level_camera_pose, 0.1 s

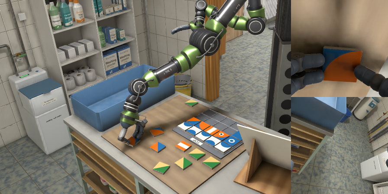R 158 619 1819, -79 50 -34, -60 -58 55, 126, tips 0 -75 146, 12 74 147, -12 74 147. L -135 794 1082, -1 100 -1, -62 -2 -78, 36, tips 0 27 129, 12 -26 131, -12 -26 131. Base. Camera 815, -5 48 88, 100 10 0
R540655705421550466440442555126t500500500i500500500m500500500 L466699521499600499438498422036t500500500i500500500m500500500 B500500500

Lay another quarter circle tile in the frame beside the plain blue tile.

R540655705420550466440442556126 L467694520499600499447498415021t500493497i500506498m500506498
